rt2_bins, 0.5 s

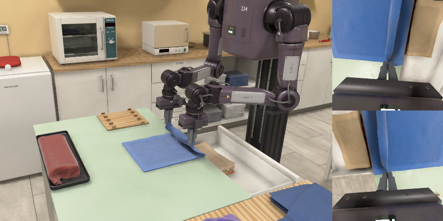R 396 -110 877, 3 0 -100, 100 -1 3, 4. L 398 107 876, 3 0 -100, -100 0 -3, 4. Base. Camera 1023 1096 1482, -42 -83 -38, -89 45 2

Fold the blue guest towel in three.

0 151 129 92 128 134 128 246 152 128 92 128 133 128 245 128 128 128
